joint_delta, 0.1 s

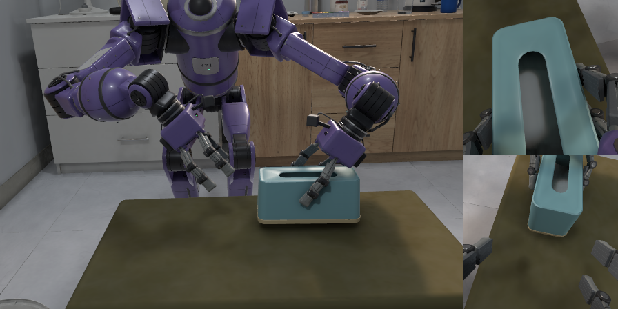R joints 101 52 -46 92 -90 68 -35, 711 64 119, 3 64 -77, 100 -4 0, 128. L joints 81 65 -19 74 97 -88 106, 734 242 72, -1 -59 -80, -100 1 0, 99. Torso joints 64. Camera 1707 94 512, -94 -1 -34, 0 100 -4

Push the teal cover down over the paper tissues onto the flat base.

R500500500501500500500500 L495496500499495512506483
